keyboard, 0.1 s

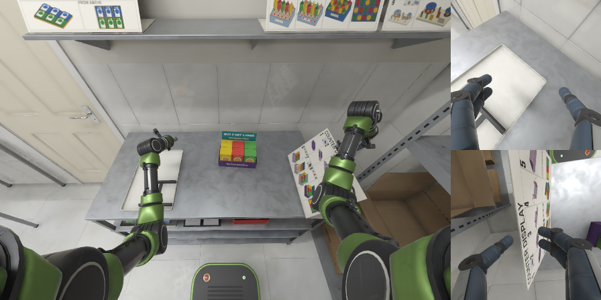R 565 592 483, 0 100 0, -100 0 2, 40, tips 0 -29 146, 12 28 146, -12 28 147. L -339 698 605, -34 78 52, 79 -6 61, 109, tips 0 64 146, 12 -63 147, -12 -63 147. Base. Head 0 50. Camera 1749, 0 77 63, 100 0 0

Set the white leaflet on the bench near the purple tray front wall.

R> d6 f15 q1
